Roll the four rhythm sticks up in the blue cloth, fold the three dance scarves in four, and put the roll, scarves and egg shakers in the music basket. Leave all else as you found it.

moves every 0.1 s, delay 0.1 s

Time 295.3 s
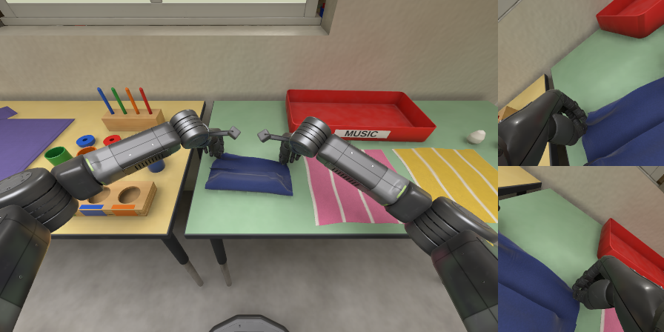C547 R529622368492600505507495600000t516541625i522552626m504549626r487547622l472549609e593592292 L475622374508600504492504400000t514456622i521445625m504446624r488450621l472448609e408577297 E500540

R500495498501500500500 L500495498501500500500
R499497499501500500500 L500497498
Lm500501500
hold
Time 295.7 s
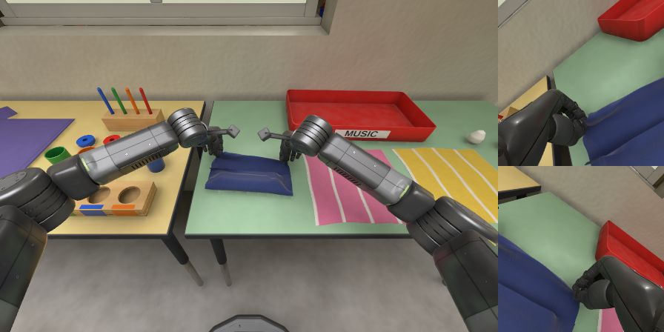C547 R529621368492599506507494600000t516541625i522552626m504549626r487547622l472549609e593591292 L475621373508600505492505400000t514456623i521446625m504447624r488450621l472448609e408577297 E500540

R500501499
Lt502492497
R500499498 L500499498
R500497497501500500500 L500497497501500500500
R500494495 L500494495502501500500
R501493494502500501500 L500493494502501500500
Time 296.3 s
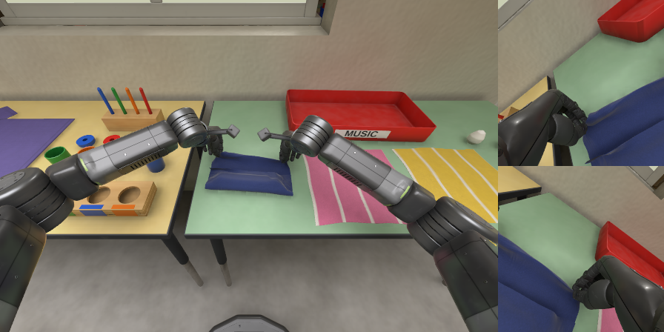C547 R529620368492599507506494600000t516541625i522552626m504549626r487547622l472549609e593591292 L475620373508600505492506400000t514456623i521446625m504447624r488450621l472448609e407577297 E500540

R500492493502500501500 L499492492502501500500
R500493492502500501500 L499492491503500500500
R500492491502499500500 L500492491503500500500
R500493490502499500500 L500493490502501500500
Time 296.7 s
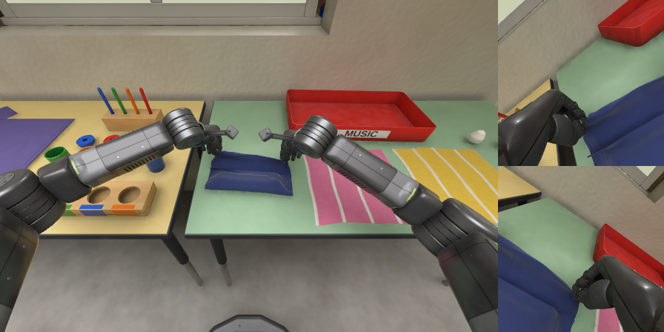C547 R529617365491599510506491599000t516541625i522552626m504549626r487547622l472549609e595591291 L475616370508599509491510401000t514456623i521446625m504447624r488450621l472448609e405576295 E500540

R500493490502500500500 L499493490502501500500
R499494489502500500500 L499493489
R500494489502500500500 L499493488502500500500
R500494488502500500500 L499493488e492496496
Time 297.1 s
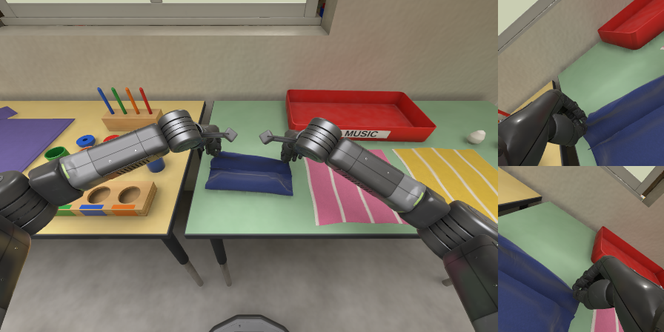C547 R529614361491599512506488599000t516541625i522552626m504549626r487547622l472549609e597591290 L475614366508599511490512401000t514456623i521446625m504447624r488450621l472448609e402576294 E500540

R499495487502500500500 L499495488502500500500e492496496
R499496487502500500500 L499496487502500500500
R499498487e506499497 L499497487
R499498488502500500500 L500498487502500499500
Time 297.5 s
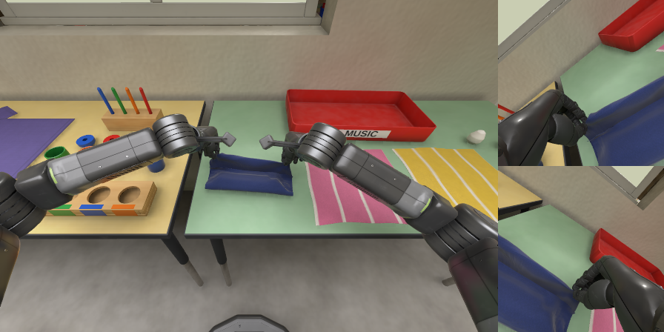C547 R529612357491598515506485599000t516541625i522552626m504549626r487547622l472549609e599592289 L474611362508599514490515402000t514456623i521445625m504447624r488450621l472448609e399575292 E500540

R499500488502500500500 L500500487
R500501487502500500500 L499501487502500500500
R500502487502500500500 L499502487502500500500
R499503488502500500500 L499503487502500500500
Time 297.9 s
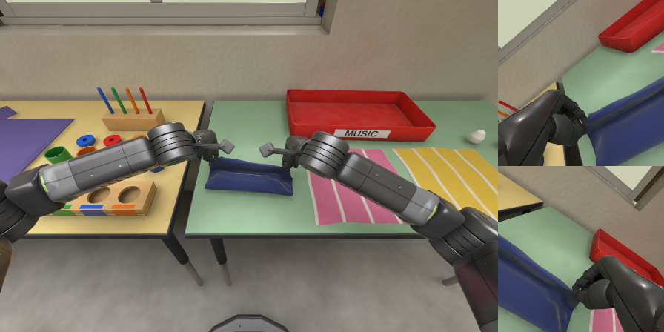C547 R529612351491598518506482598000t516541625i522552626m504549626r487547622l472549609e601592286 L474611356509598517491518402000t514456623i521445626m504447624r488450621l472448609e396576290 E500540

R499504488502500500500 L499504487502500500500
R499504488502500499500 L498504487502500500500
R499504488503500499500 L499505488502500500500
R499506489 L499506489502500500500
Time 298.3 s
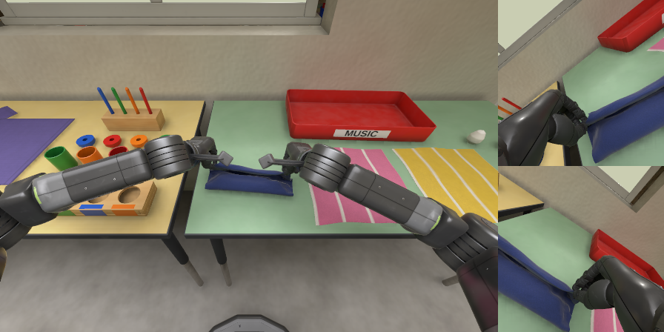C547 R528613348491597521506480598000t516541625i522552626m504549626r487547622l472549609e602594285 L474612352509598520491520403000t514456623i521445626m504447624r488450621l472448609e394577288 E500540

R499507490502500500500 L499507489502500500500
R499507492502500500500 L499507490502500499500
R499507493 L500507492
R500506494501500500500 L500506494501500500500
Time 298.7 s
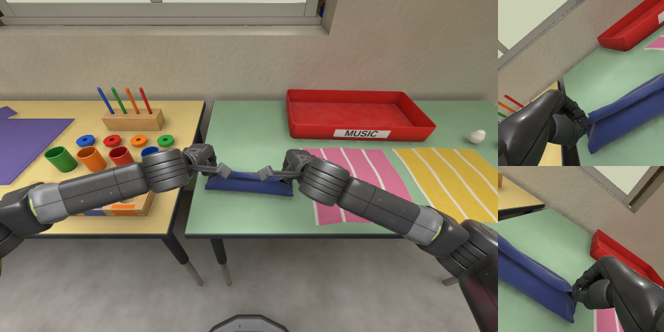C547 R528616344491597524506477597000t516541625i522552626m504549626r487547622l472549609e603596282 L474615348509597523491523403000t514456623i521445626m504447624r488450621l472448609e392580285 E500540

R500504496 L500505496
L499502498501500500500
R500501499
hold
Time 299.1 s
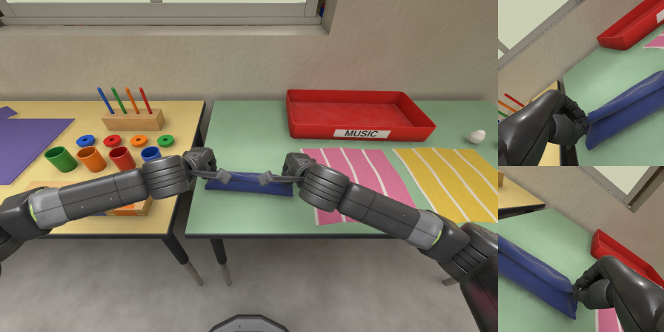C547 R528617343491597524506476597000t516541625i522552626m504549626r487547622l472549609e603597282 L473616347509597524491524403000t514456623i521445626m504447624r488450621l472448609e392580284 E500540

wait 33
R500501498 L500501498
R500502497 L500502497
R500503496501500500500 L500503496
R500504495 L500504495
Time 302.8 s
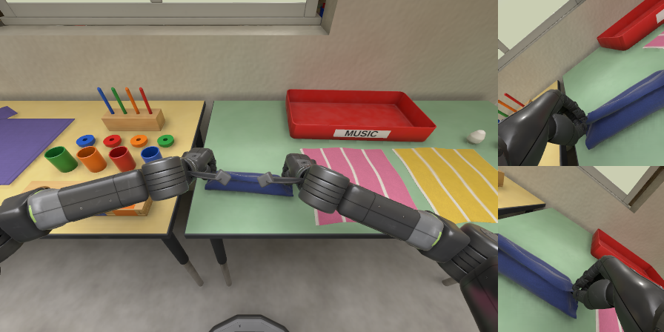C547 R528617342491597525506476597000t516541625i522552626m504549626r487547622l472549609e604597281 L473617347509597524491524403000t514456623i521445626m504447624r488450621l472448609e392581284 E500540

R500504495 L499504495
R500503495 L499504495e498498499
R500503496 L500503496
R500503497 L500502497
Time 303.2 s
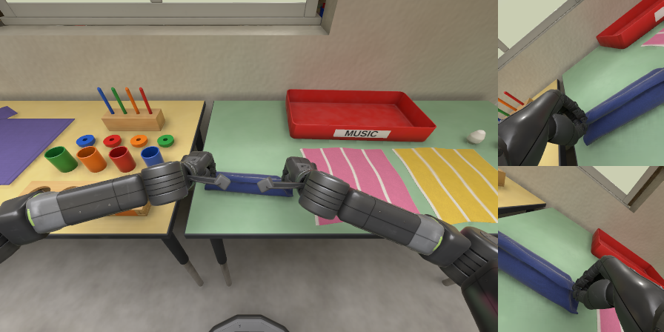C547 R528618341491596525506475597000t516541625i522552626m504549626r487547622l472549609e604598280 L473618345509597523491524403000t514456623i521445626m504447624r488450621l472448609e391581283 E500540

hold
hold
hold
R500501498499500500500t501514495i498491497m501497498r500501500l500501500 L500501498499501500500t502493498
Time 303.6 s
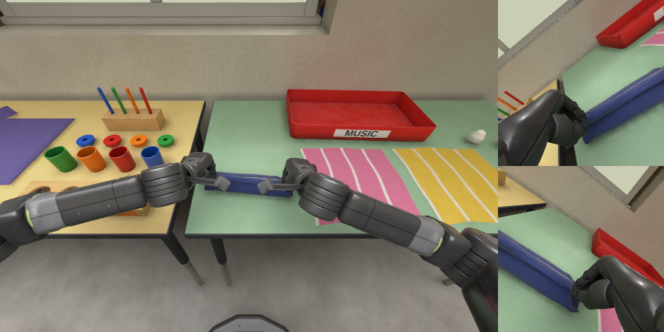C547 R528619340491596525506475597000t516541625i522552626m504549626r487547622l472549609e604598280 L473618345509597524491524403000t514456623i521445626m504447624r488450621l472448609e391581283 E500540

R500501497498500500500t500509497i498495498m501499499r500503500l500503500 L500501497498501501500t502499500i500502499m500498501r500497500l500497500
R500501497497500500500t499497499i499507500m500507499r500511501l500508500 L500501497497500501500t501507501i500497499m500494501r500492500l499492500
R500501497497500501500t499500499i499501499m500503499r500505500l499505500e501496502 L500501497497500500500t501508502i500498500m500496501l500494500
R500501497497500501500t500495500i500509500m500508500r500508500l500508500 L500501497497500500500t501513502i500493500m500493501r500491500l500491500
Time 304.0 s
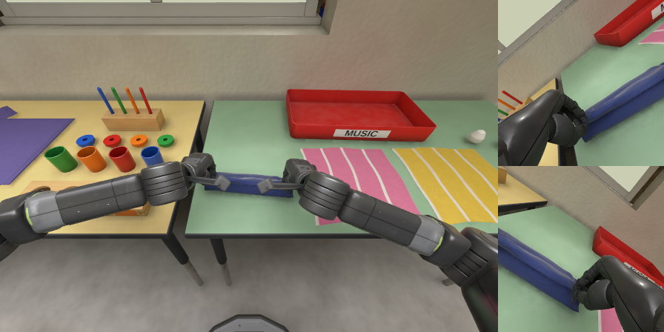C547 R528619339491597522506479598000t515540624i521554626m504554625r487555622l472555609e604598280 L473619344509598520490521403003t515461624i521444625m504443625r488444621l472442609e391580283 E500540

R500501496498500500500t500497500i500503499m500503500r500502499l500504500 L500501497498500500500t500506501i500496500m500497500r500496500l501496500
R500501496498500500500t500493500i500507499m500507500r500507499l501506500 L500501496498500500500t500507500i500493500m500493500r500493500l500492500
R500501497498500500500t500492500i500507499m500508500r500509500l500507500 L500501496498500500500
R500501498498500500500r500508500l500507500 Ll500496500
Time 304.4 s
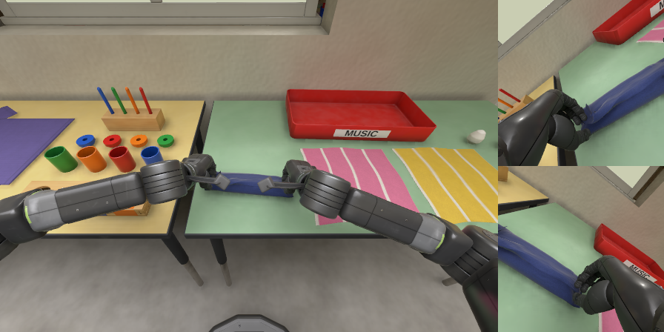C547 R528619338490598519506482598009t514535624i521559625m504559625r487559621l472560609e604597281 L473619342509598517490518402016t515469624i521438625m504438625r488437621l472435609e391580283 E500540

Rl500506500
Ri500501501
hold
hold
R500501498499500500500 L500501498498500501500
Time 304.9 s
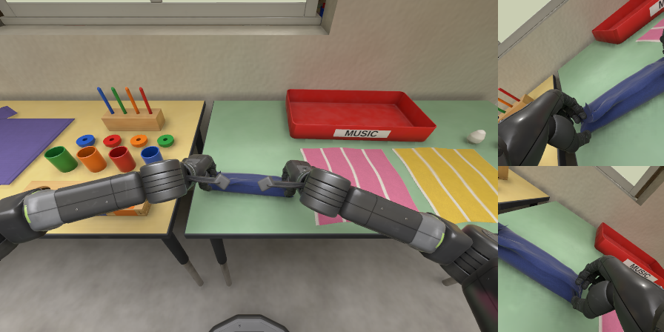C547 R528620338491598518506483598020t515529624i521565626m504565625r487565622l472567609e604597281 L473619342509598516490517402021t515471624i521435625m504435625r488435621l472433609e391580284 E500540

R501501496497500500500 L500501496496500501500
R501501494495500500500 L499501494495500501500
R500501493494500501500 L499501493494500500500
R500501492494500501500 L499501492494500500500
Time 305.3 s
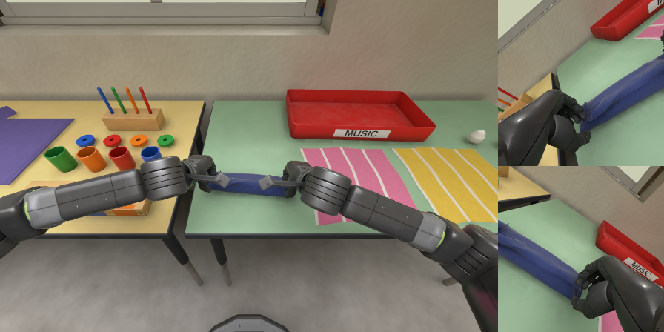C547 R528620336491599514506487599020t515529624i521565626m504565625r487565622l472567609e604597281 L473619341508599512490513401021t515471624i521435625m504435625r488435621l472433609e391579284 E500540

R500500491494500500500 L500501491493500501500
R500499490494500500500 L500500490494500501500
R500498489495500500500 L500499489495500501500
R500497491496500501500 L500496491496500500500
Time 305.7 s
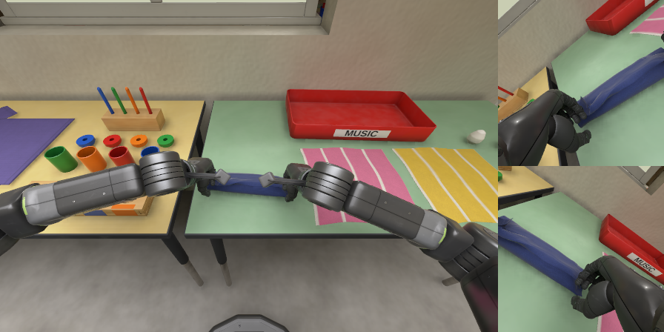C547 R528620333490599505506495600020t515529624i521565626m504565625r487565622l472567609e604597282 L473619337507600503490504401021t515471624i521435625m504435625r488435621l472433609e391578285 E500540

R500494493496499501500t500501500i500499500m500499500r500499500l500499500 L500494493496501500500r500502500l500501500
R500490496497497501500 L501490497497502499500t500499500i500501500m500501500r500501500
R499487500498495501500i500498500m500498500r500498500 L502488499498503499500i500502500m500502500r500501500
R498485503498494500500m500499500l500499500 L503486502498503499500t500496499m500501500l500501500
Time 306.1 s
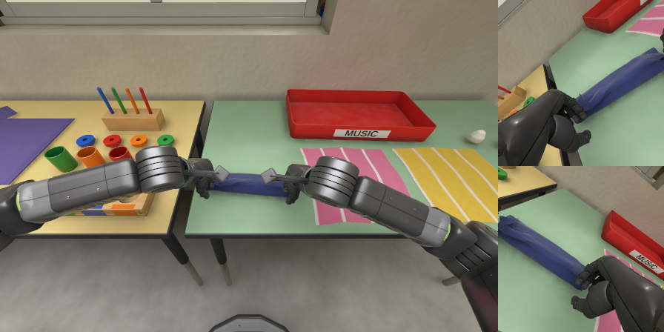C547 R528617330489599500504501600019t515530624i521564626m504564625r487565622l472567609e604595282 L473617334507600498489499401020t515471624i521435625m504435625r488436621l472434609e391577285 E500540

R497485505498495500500m500501500 L503486504498503499500t500499500m500502500r500501500
R497486505499496501500t500501500m500499500 L503487505498503499500t500496499i500502499
R498489504499497501500m500499500 L502489504499502499500t500501500i500501500m500501500
R499493503m500499500 L502493502
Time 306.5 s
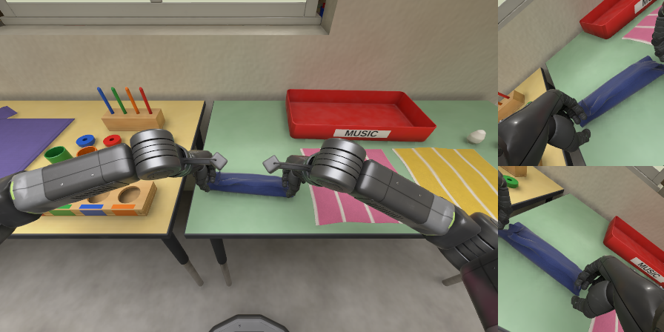C547 R527611331488599497497503600018t515530624i521563626m504564625r487563622l472566609e603592285 L474611336509599495484496401016t515468624i521437625m504437625r488437621l472434609e392574286 E500540

Lt500502501e500495501
hold
hold
hold
